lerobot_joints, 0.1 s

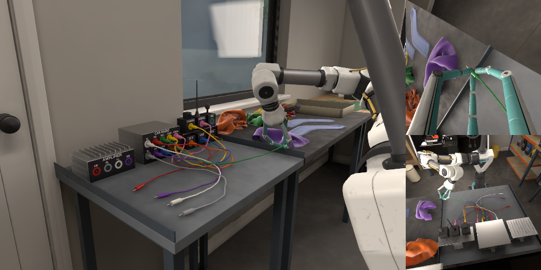R joints 160 62 -123 109 -96 116 123, 532 -448 41, 0 -58 -81, -1 81 -58, 12, tips 0 -12 199, 11 5 199, -12 5 199. Torso joints 98. Base. Camera 88 522 357, 64 -72 -26, -75 -66 0
{"j1.pos": 160.5, "j2.pos": 62.4, "j3.pos": -123.2, "j4.pos": 109.4, "j5.pos": -96.4, "j6.pos": 115.9, "j7.pos": 123.3, "grip.pos": 7, "thumb_x.pos": 0.0, "thumb_y.pos": -11.8, "thumb_z.pos": 198.7, "index_x.pos": 10.5, "index_y.pos": 5.0, "index_z.pos": 198.7, "middle_x.pos": -12.2, "middle_y.pos": 5.1, "middle_z.pos": 199.4, "t1.pos": 97.8, "forward.pos": 0.0, "left.pos": 0.0, "turn_left.pos": 0.0}

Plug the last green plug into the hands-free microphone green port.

{"j1.pos": 159.9, "j2.pos": 54.8, "j3.pos": -129.2, "j4.pos": 112.8, "j5.pos": -99.5, "j6.pos": 116.4, "j7.pos": 130.9, "grip.pos": 8, "thumb_x.pos": 0.0, "thumb_y.pos": -14.0, "thumb_z.pos": 198.7, "index_x.pos": 11.4, "index_y.pos": 5.7, "index_z.pos": 198.7, "middle_x.pos": -12.9, "middle_y.pos": 5.9, "middle_z.pos": 199.4, "t1.pos": 97.6, "forward.pos": 0.0, "left.pos": 0.1, "turn_left.pos": 0.0}
